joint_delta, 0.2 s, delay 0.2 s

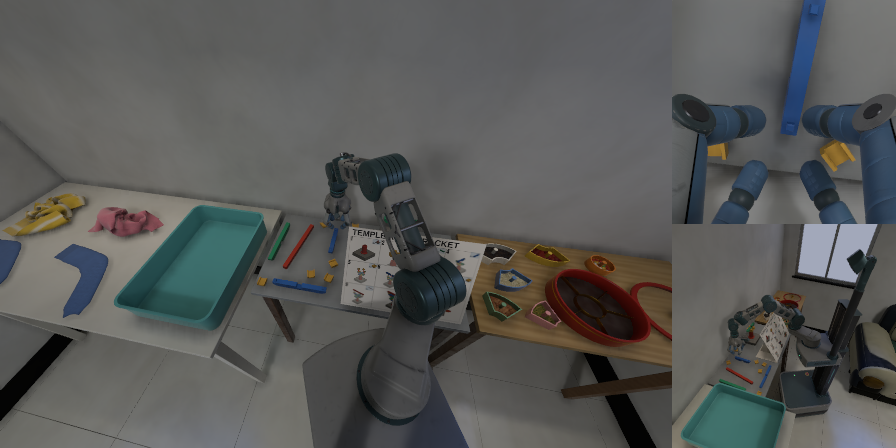R joints 42 -51 49 77 0 54 -19, 650 -35 836, 0 0 -100, 88 47 0, 45, tips 0 -32 158, 32 0 158, 0 32 157, -32 0 158. Torso joints 581. Base. Head -15 48. Camera 16 143 1551, 65 -17 -74, -26 -97 0

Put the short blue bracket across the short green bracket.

R497495548489497459604501t500500501i500500500m500501501r500500500 T501 B500500500
